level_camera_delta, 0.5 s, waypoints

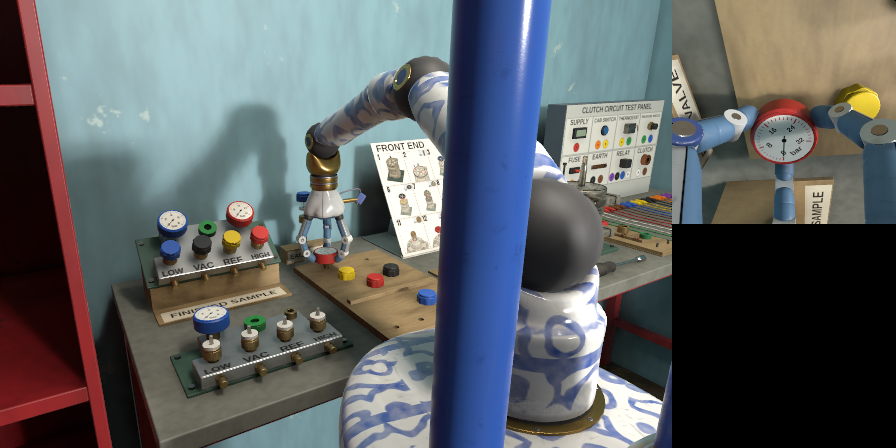R -27 372 1016, 1 100 0, -7 0 -100, 49, tips 0 -32 146, 28 17 146, -28 17 146. Base. Camera 407, 0 29 96, 100 1 0

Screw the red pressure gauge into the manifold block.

R483454421500469500485t500521492i474484488m525485487 B500500500
